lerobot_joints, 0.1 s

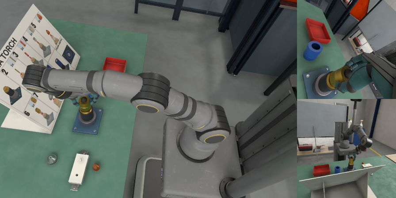R joints -10 47 -19 61 -7 105 145, 490 -71 139, 0 -1 -100, -89 -46 0, 36, tips 13 15 105, 18 64 106, 3 63 105. Torso joints 565. Base. Camera 304 345 815, -5 -57 -82, -99 -9 12
{"j1.pos": -9.6, "j2.pos": 47.3, "j3.pos": -19.4, "j4.pos": 60.9, "j5.pos": -6.8, "j6.pos": 104.5, "j7.pos": 145.1, "grip.pos": 45, "thumb_x.pos": 12.6, "thumb_y.pos": 14.5, "thumb_z.pos": 104.7, "index_x.pos": 18.3, "index_y.pos": 63.5, "index_z.pos": 105.9, "middle_x.pos": 3.2, "middle_y.pos": 63.3, "middle_z.pos": 105.5, "t1.pos": 565.5, "forward.pos": 0.0, "left.pos": 0.0, "turn_left.pos": 0.0}

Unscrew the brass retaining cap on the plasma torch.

{"j1.pos": -9.0, "j2.pos": 47.9, "j3.pos": -19.3, "j4.pos": 60.0, "j5.pos": -5.5, "j6.pos": 105.5, "j7.pos": 146.1, "grip.pos": 25, "thumb_x.pos": 12.7, "thumb_y.pos": 15.1, "thumb_z.pos": 104.7, "index_x.pos": 18.2, "index_y.pos": 60.0, "index_z.pos": 105.8, "middle_x.pos": 3.2, "middle_y.pos": 59.7, "middle_z.pos": 105.4, "t1.pos": 565.5, "forward.pos": 0.0, "left.pos": -0.2, "turn_left.pos": 0.0}
